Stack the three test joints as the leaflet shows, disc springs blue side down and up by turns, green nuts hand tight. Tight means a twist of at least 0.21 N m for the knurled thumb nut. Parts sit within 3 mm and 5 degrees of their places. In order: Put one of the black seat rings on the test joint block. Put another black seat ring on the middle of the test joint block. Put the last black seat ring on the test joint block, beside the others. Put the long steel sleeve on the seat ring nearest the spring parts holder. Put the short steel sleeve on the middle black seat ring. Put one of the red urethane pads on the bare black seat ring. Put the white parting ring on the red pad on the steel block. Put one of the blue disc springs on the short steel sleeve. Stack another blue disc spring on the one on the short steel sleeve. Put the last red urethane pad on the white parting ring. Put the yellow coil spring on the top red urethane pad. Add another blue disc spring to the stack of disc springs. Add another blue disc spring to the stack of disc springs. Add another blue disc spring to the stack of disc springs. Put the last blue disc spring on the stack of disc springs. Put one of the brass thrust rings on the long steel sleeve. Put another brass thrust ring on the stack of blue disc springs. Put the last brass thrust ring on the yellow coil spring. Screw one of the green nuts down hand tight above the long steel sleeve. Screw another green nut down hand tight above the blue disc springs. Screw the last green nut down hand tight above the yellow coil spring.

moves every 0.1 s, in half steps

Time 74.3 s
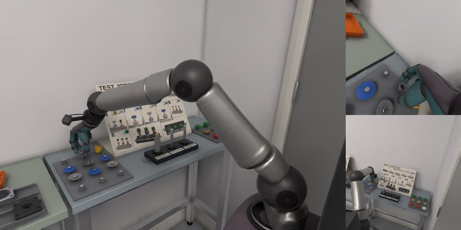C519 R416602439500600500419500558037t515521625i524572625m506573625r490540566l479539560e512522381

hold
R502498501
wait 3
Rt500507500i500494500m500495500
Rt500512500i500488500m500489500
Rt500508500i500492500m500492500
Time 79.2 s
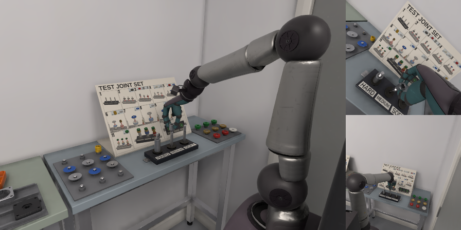C519 R501581459500600500427500568017t515532624i524563625m506564625r490543556l478542551e567498372

R502508501
hold
hold
hold
R503512499
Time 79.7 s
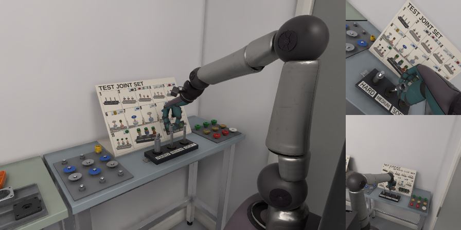C519 R501582460500600500427500568017t515532624i524563625m506564625r490543556l478542551e566498373

R503524499
R503544499
R501556498
R501564498
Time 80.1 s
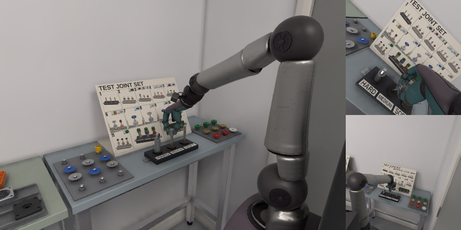C519 R501588459500600500427500568017t515532624i524563625m506564625r490543556l478542551e564499374

R502564501
R502554501
R502540501
R503522499
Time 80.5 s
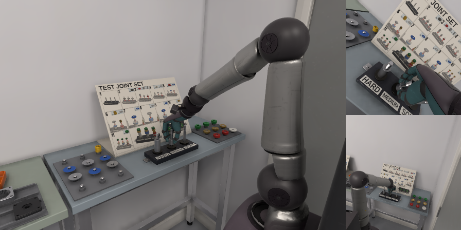C519 R501597460500600500427500568017t515531624i524562625m506563624r490543556l478542551e559499377

hold
hold
hold
Rt501508498i499496499m500497499
Rt500503500i500499500m500499500
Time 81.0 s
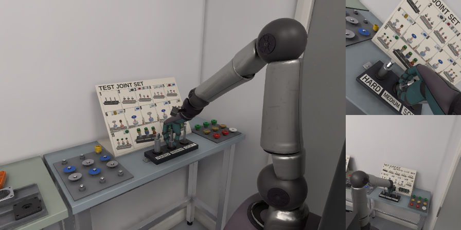C519 R501599460500600500427500568017t515531624i524563625m506563624r490543556l478542551e559499378

Rt500499500i500501500m500501500
Rt500497500i500503500m500503500
Rt500495500i500505500m500505500
Rt501486500i500513500m500513500r500500503l501498502
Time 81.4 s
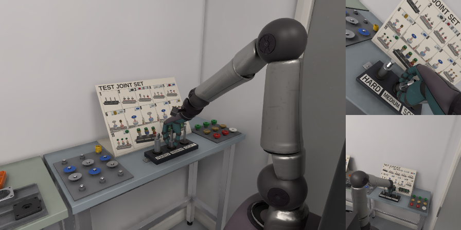C519 R501599460500600500427500568023t514528624i524566625m506567625r490543556l478542551e559499378

Rt501488500m500510500r500499504l501497503
Rt500492500r500498507l500499504
Rt500498500i499502500r500499504l500499503
Rr500501503
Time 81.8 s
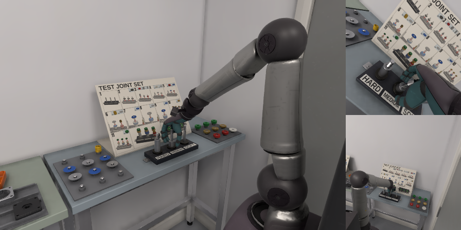C519 R501599460500600500427500568045t515517624i524577625m506577625r490541563l478539556e559499378

Rr500500502l500500502
Rr500500502l501500502
R501496498
R501482498r500500502l501500502
R501462498r500499501
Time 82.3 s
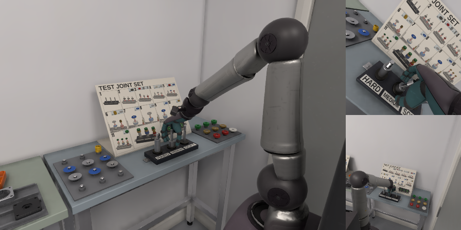C519 R501599459500600500427500568045t515517624i523577625m506577625r490541565l479539558e559499378

R502432501500502500500r500499501l500500502
R505408503500504500500
R523396512500514500500
R545398526500524500500
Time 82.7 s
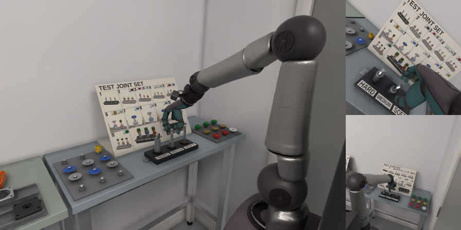C519 R503583461500600500430500571045t515517624i523577625m506577625r490540566l479539560e565498373

R575422545500534500500
R601452561500540500500
R614478570500544500500
R618492572500546500500
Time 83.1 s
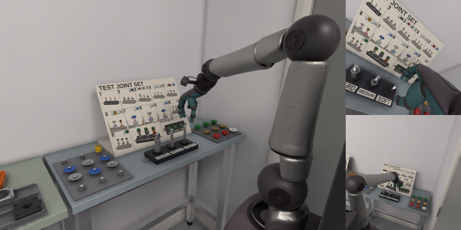C519 R519575471499600500448500586045t515517624i523577625m506577625r490540566l479539560e570498371

R615496573500546500500
R615500573500546500500
R615510573501546498500
R616524571501546498500
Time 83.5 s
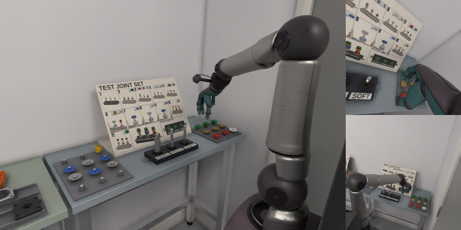C519 R539575483500600500473500596045t515517624i523577625m506577625r490540566l479539560e567498373

R608548566501542498500e441510548
R594574557500536500500e436514559
R567594540500526500500
R543598525501516498500
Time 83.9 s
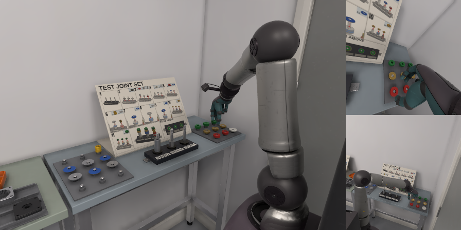C519 R552586491499600500492500600045t515517624i523577625m506577625r490540566l479539560e557500383

R523584512501508498500
R510562504
R503536499
hold
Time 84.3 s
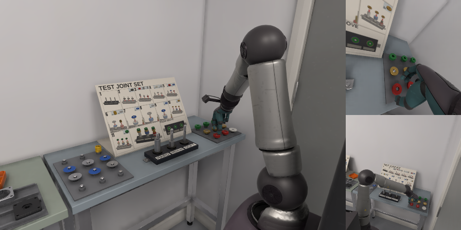C519 R555598493500600500495500600045t515517624i523577625m506577625r490540566l479539560e554502389

hold
hold
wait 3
R501510498
R501522498
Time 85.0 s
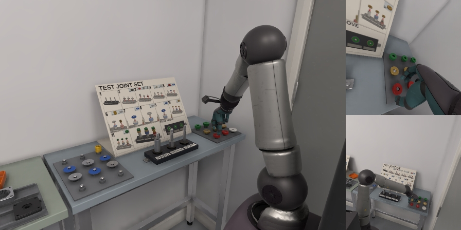C519 R555599493500600500495500600045t515517624i523577625m506577625r490540566l479539560e554502390

R501530498
R503528499
R503518499
R501510498
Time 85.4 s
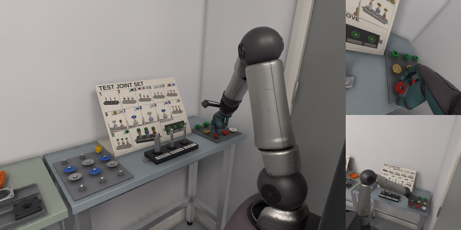C519 R555603493500600500495500600045t515517624i523577625m506577625r490540566l479539560e553503392

hold
hold
hold
Rt500506500i500494500m500495501
Rt500502500i500499500m500500501
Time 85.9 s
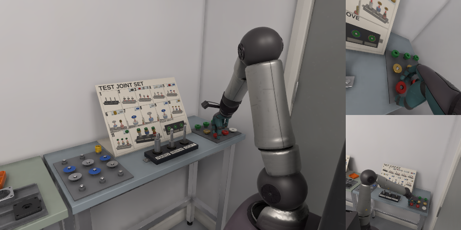C519 R555604493500600500495500600043t515518624i523575625m506576625r490540566l479539560e553503392

Rt500507499i500498500m500498500r500500499l500500499
Rt500504500i500496500m500494500r500500501l501500500
Rt500504500m500495500r500500501
Rt500503500i500495500m500495500
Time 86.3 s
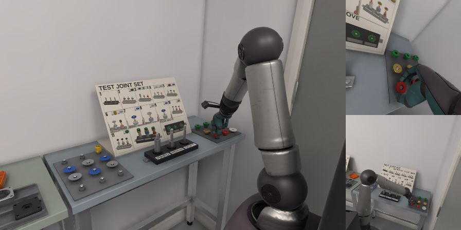C519 R555604493500600500495500600031t515524624i523570625m506570626r490540566l479539560e553503392

Rt500504500i500495500m500496500
Rt500502500i500499500m500498500r500500499
Rt500506499i500498500m500497499r500500498l500500498
Rt501510498i499497499m500496498r500500497l500500497
R503498499t501509498r500500497
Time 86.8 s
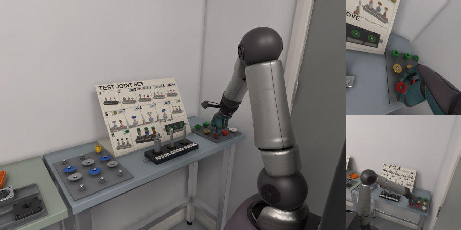C519 R555604493500600500495500600028t515526624i524569626m506568625r490540565l479539558e553503392

R503490499t501510498i499494499m500494499r500500497l501500497
R501478498m500494499r500500497
R500458500r500500497l501501498
R498438499500498500500t500510498m500495498r500500497l500500498
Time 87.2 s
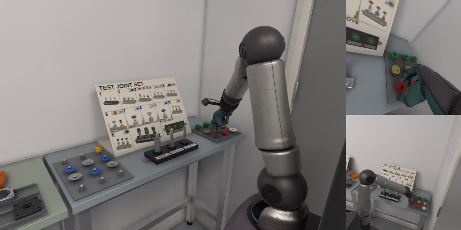C519 R555600493500600500495500600027t516526624i523568626m506567626r490540561l479540555e554503391

R490412494500490500500
R479394484500482500500r500501497l500500498
R456390472500472500500
R433400460500466500500
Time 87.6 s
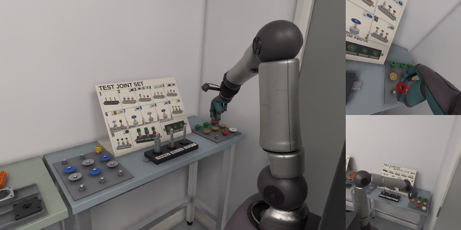C519 R550583490500600500484500599027t515526624i523568626m506567625r490541558l479540553e559500382

R408426447500460500500r500501498l500501499
R394452440499458502500
R385478434499458502500
R382494435499462502500r499502499l500501499
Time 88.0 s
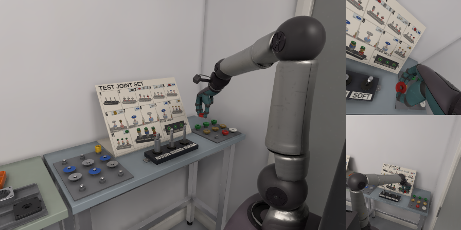C519 R532575480500600500461500592027t515526624i523568626m506567625r490542556l478540552e566499374

R390508438500472500500
R404514446500482500500
R432522462500490500500
R458526476
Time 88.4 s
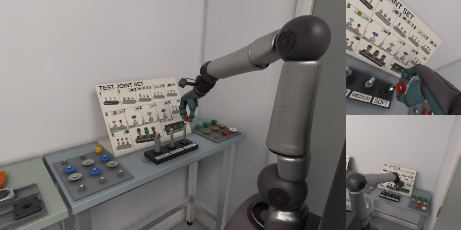C519 R517578472500600500451500587027t515526624i523568626m506567625r490543556l478541551e567498373

R481520488
hold
R501502498
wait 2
R503502499
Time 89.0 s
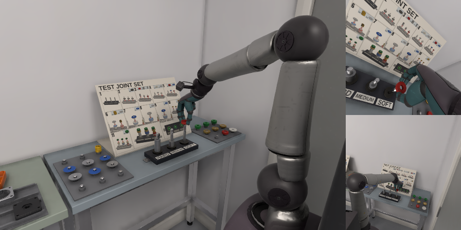C519 R515580471500600500451500587027t515526624i523568626m506567625r490543556l478541551e566499373

R503506499
R502508501
R500510500
R500510500
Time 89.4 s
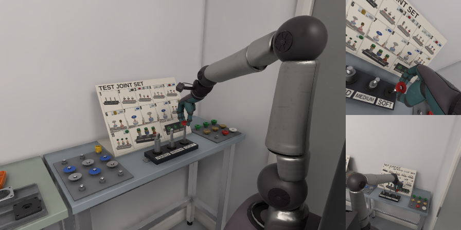C519 R515581471500600500451500587027t515526624i523568626m506567625r490543556l478541551e566499373

R501512498
R503512499
R503512499
R500510500
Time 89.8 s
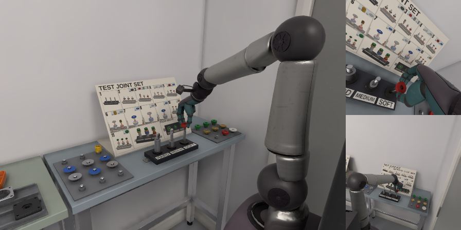C519 R515583471500600500451500587027t515526624i523568626m506567625r490543556l478541551e565499374

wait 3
R503498499
hold
R503500499
R503510499
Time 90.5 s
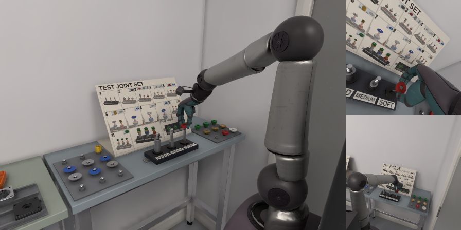C519 R515584471500600500451500587027t515526624i523568626m506567625r490543556l478541551e565499374

R503524499
R501542498
R500554500
R500562500
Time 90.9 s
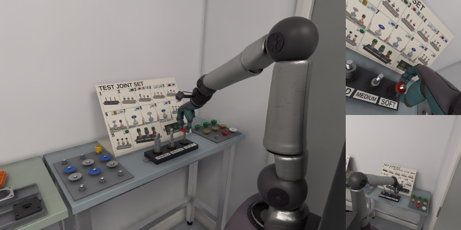C519 R515590471500600500451500587027t515526624i523568626m506567625r490543556l478541551e562499376

R503564499
R503554499
R503540499
R503522499
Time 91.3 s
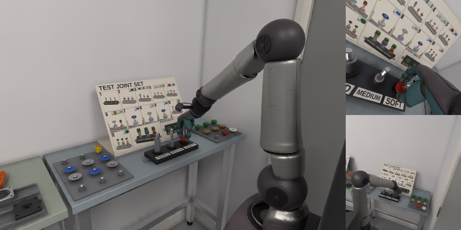C519 R515599471500600500451500587027t515526624i523568626m506567625r490543556l478541551e558500380

hold
hold
hold
Rt500505499i500498499m500498499
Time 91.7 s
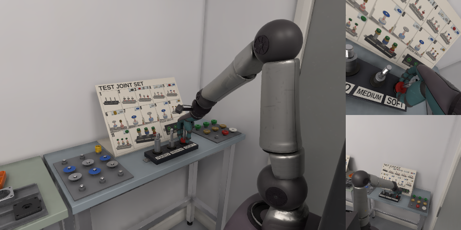C519 R515601471500600500451500587027t515526624i523568626m506567625r490543556l478541551e558500380

Rt500499500i500499500m500499500
R500498500t500498500i500502500m500502500
Rt500496500i500504500m500504500
Rt500490500i500511500m500511500r500499502l500499501
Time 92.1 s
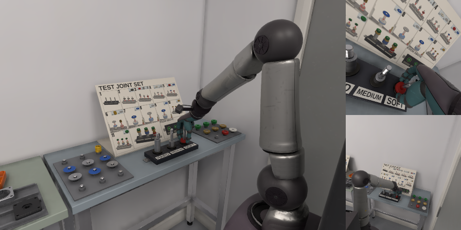C519 R515601471500600500451500587034t515522625i524571626m506570625r490543556l478541551e558500380

Rt500490500i500510500m500511500r501496503l501498505
Rt500494500m500507500r500499505l500499504
Rr500499503
Rr500501505l500500502
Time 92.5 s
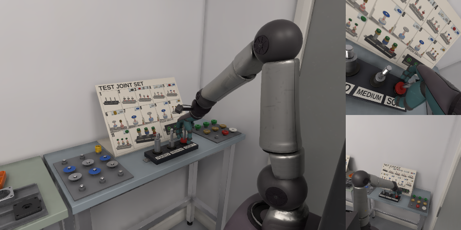C519 R515601471500600500451500587050t515514625i524580626m506579625r490541560l478540555e558500380

hold
Rl501500502
Rr500500502
R503492499l500500502
R503478499l500500502
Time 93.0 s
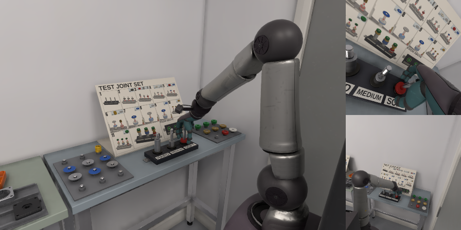C519 R515600471500600500451500587050t515514625i524580626m506579625r490541565l478540558e558500380

R503454499r500499501
R501428498
R506406502500502500500l501499501
R512390507500506500500
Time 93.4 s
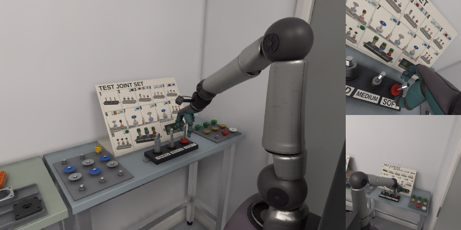C519 R515590471500600500451500587050t515514625i524580626m506579625r490540566l479539559e562499376

R535398522500512500500
R566422542500516500500
R593454559500518500500
R608476568499520502500
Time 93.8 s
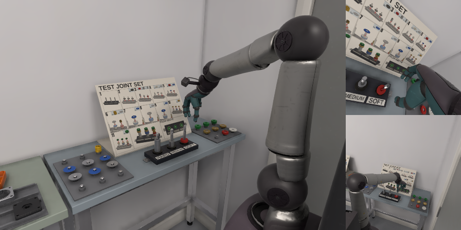C519 R522577476500600501457500590050t515514625i524580626m506579625r490540566l479539560e566499373

R613490572500524500500
R612496573500524500500
R612498573500526500500e459508545
R613500572500526500500
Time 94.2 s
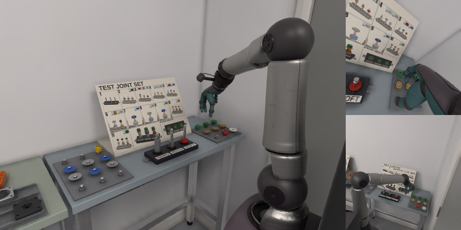C519 R540575488500600500469500595050t515514625i524580626m506579625r490540566l479539560e562499379

R615500573500526500500
R615502573501526498500
R612510573501524498500
R609524571501522498500
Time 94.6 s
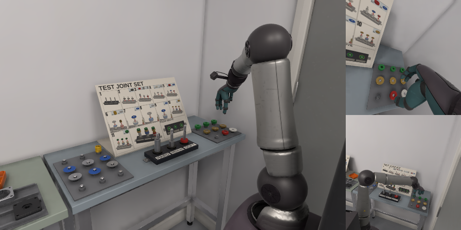C519 R562575502500600500486500599050t515514625i524580626m506579625r490540566l479539560e556502391

R600546563500520500500
R586572555502518501500
R565590539502514501500
R540596523
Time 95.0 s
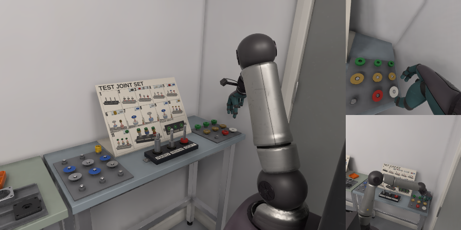C519 R576583511500600500495500600050t515514625i524580626m506579625r490540566l479539560e555507405

R521586511
R508566503
R503542499
R499520497
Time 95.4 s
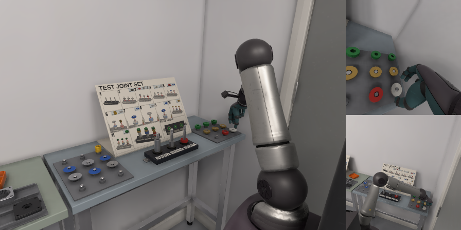C519 R580598514499600500498500600050t515514625i524580626m506579625r490540566l479539560e557510411

hold
hold
hold
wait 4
R501510498
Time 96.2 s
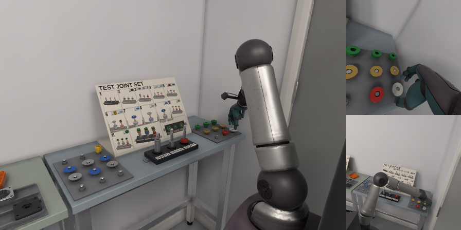C519 R580599514500600500498500600050t515514625i524580626m506579625r490540566l479539560e557510411

R502522497
R502530497
R501528498
R501518498
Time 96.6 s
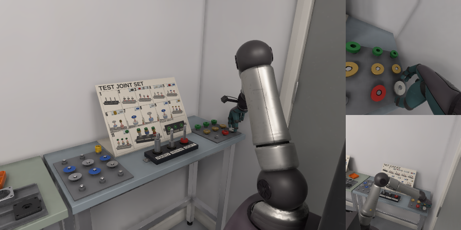C519 R580604513500600500498500600050t515514625i524580626m506579625r490540566l479539560e557510413

hold
hold
hold
Rt500506500i500494500m500494500
Rt500502500i500499500m500499500
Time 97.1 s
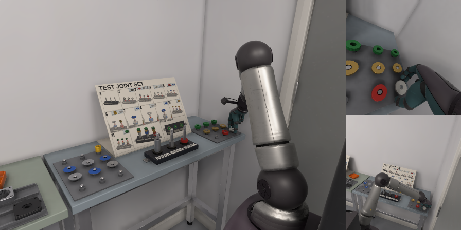C519 R580605513500600500498500600048t515515625i524579626m506578625r490540566l479539560e558511413

Rt500507499i500496499m500497499r500500498l500501498
Rt500504500i500494500m500495500r499500500l500501500
Rt500504500i500495500m500495500r500500501
Rt500503500i500496500m500496500r500500501l500500501
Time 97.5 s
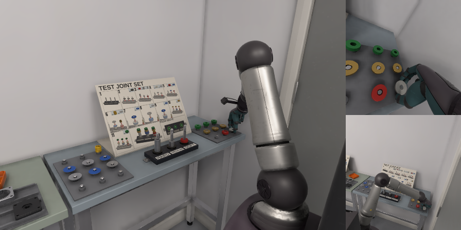C519 R580605513500600500498500600036t515521624i524572626m506572625r490540566l479540559e558511413

Rt500501500i500499500m501500500
Rt500505499i500497499m500498499r500500499l500500499
Rt501508498i500496499m500497499r500500497l500500497
R499490497l501500497
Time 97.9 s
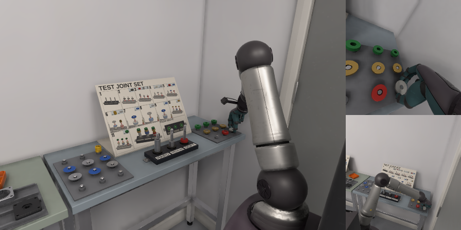C519 R580605513500600500498500600034t515523624i524572625m506571625r490540564l478540558e558511413

R499478497i499495500m500496500r500500497
R499460497m500496499r500500497l501501498
R499442497i499494499l500500498e487492480
R493418493500496500500t500507499m500497499r500500497l500500498
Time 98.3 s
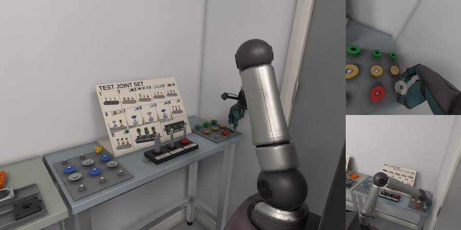C519 R580600513500600500498500600033t515522624i524571626m506570625r490540561l479540555e557510411

R481400485500494500500i500495499r500500497l500500498
R461392473500488500500
R441400458500482500500t501508499i499496499r500501498l500501498
R419422444500476500500
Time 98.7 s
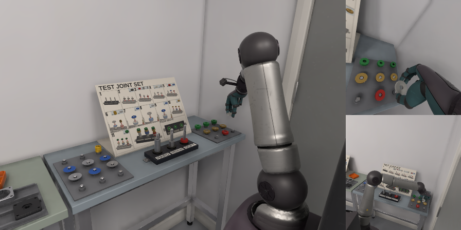C519 R574583510500600501492499600033t515522624i524571625m506570625r490540558l479540553e556505401

R404446435500474500500
R395470426498472499500r499501499l500501499
R392486424498470499500
R389494425498470499500
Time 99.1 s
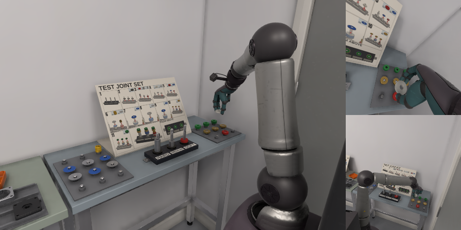C519 R557576498500600500476500597033t515522624i523571625m506570625r490541557l478542552e558501387

R389498425499470502500r500501499l500500499
R387500424499472502500
R389500425499472502500
R387502424500476500500
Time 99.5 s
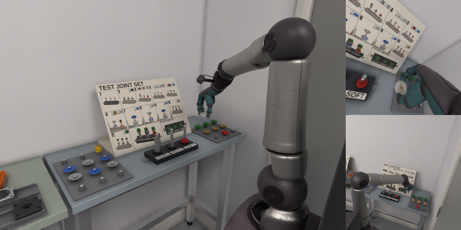C519 R535576484500600500458500591033t515522624i523571625m506570625r490542556l478542551e563499378

R391504426500480500500
R401510432500486500500
R416514442
R440520460499496502500
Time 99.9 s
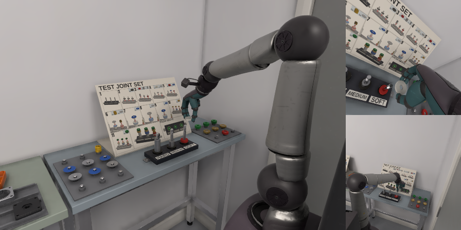C519 R518578473500600500451500587033t515522624i523571625m506570625r490542556l478542551e567498373

R464524475
R484518488
hold
hold
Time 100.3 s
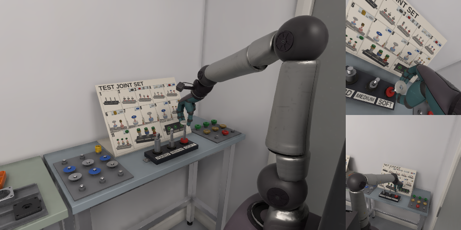C519 R515581471500600500451500587033t515522624i523571625m506570625r490542556l478542551e566498373

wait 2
R502502501
R502506504
R502510504
R502510501
